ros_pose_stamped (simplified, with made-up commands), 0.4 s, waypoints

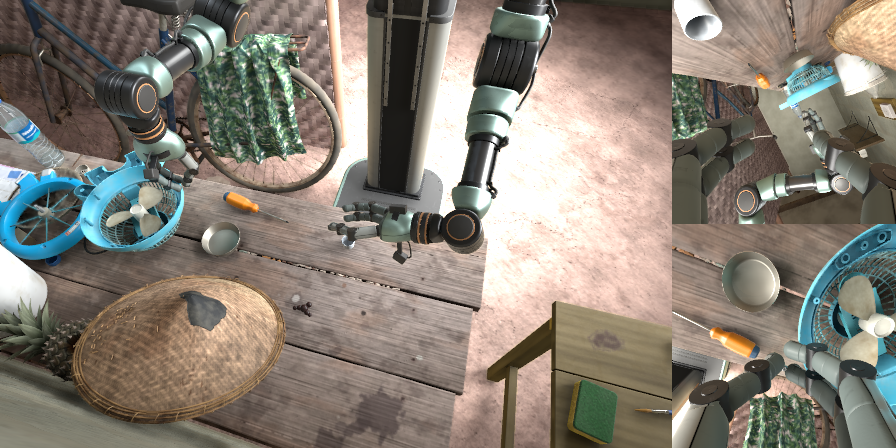R 468 -377 865, -1 -5 -100, 38 -92 4, 0, tips 0 -8 145, 12 8 146, -12 8 147. L 459 -18 834, -4 -97 -26, 86 -16 49, 50, tips 0 34 146, 12 -33 146, -12 -33 147. Camera 856 131 1497, -49 -21 -85, -28 96 -7
right_pose: {position: {x: 0.4677, y: -0.3771, z: 0.8649}, orientation: {x: 0.981, y: 0.195, z: -0.011, w: 0.022}}
right_gripper: {position: 0.0000}
right_thumb: {thumb_x: 0.0000, thumb_y: -0.0084, thumb_z: 0.1452}
right_index: {index_x: 0.0115, index_y: 0.0080, index_z: 0.1460}
right_middle: {middle_x: -0.0115, middle_y: 0.0080, middle_z: 0.1469}
left_pose: {position: {x: 0.4590, y: -0.0183, z: 0.8337}, orientation: {x: 0.696, y: 0.380, z: -0.312, w: 0.524}}
left_gripper: {position: 0.0500}
left_thumb: {thumb_x: 0.0000, thumb_y: 0.0340, thumb_z: 0.1456}
left_index: {index_x: 0.0115, index_y: -0.0328, index_z: 0.1463}
left_middle: {middle_x: -0.0115, middle_y: -0.0333, middle_z: 0.1468}

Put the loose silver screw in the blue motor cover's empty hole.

right_pose: {position: {x: 0.4766, y: -0.4682, z: 0.8628}, orientation: {x: 0.913, y: 0.408, z: -0.005, w: 0.021}}
right_thumb: {thumb_x: 0.0000, thumb_y: -0.0071, thumb_z: 0.1446}
right_index: {index_x: 0.0115, index_y: 0.0081, index_z: 0.1460}
right_middle: {middle_x: -0.0115, middle_y: 0.0060, middle_z: 0.1461}
left_pose: {position: {x: 0.4588, y: -0.0183, z: 0.8337}, orientation: {x: 0.696, y: 0.380, z: -0.312, w: 0.524}}
left_thumb: {thumb_x: 0.0000, thumb_y: 0.0340, thumb_z: 0.1452}
left_index: {index_x: 0.0115, index_y: -0.0332, index_z: 0.1463}
left_middle: {middle_x: -0.0115, middle_y: -0.0334, middle_z: 0.1460}
